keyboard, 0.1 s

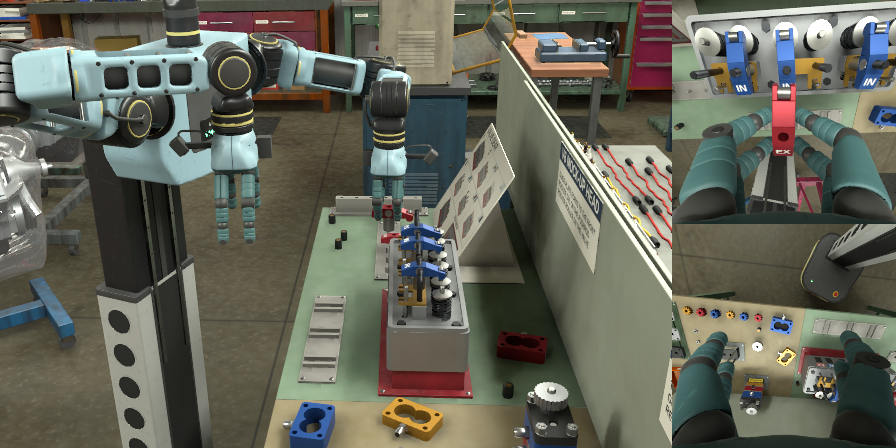R -153 432 1035, 0 100 0, -3 0 100, 112, tips 19 -66 131, 19 66 131, -19 66 131, -19 -66 131. L 89 561 1359, 0 100 1, -14 1 -99, 16, tips 19 16 130, 19 -17 131, -19 -17 131, -19 16 130. Base. Camera 831, -1 40 92, 100 2 0

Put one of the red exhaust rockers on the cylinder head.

L> d7 r3 s28 q1 x15
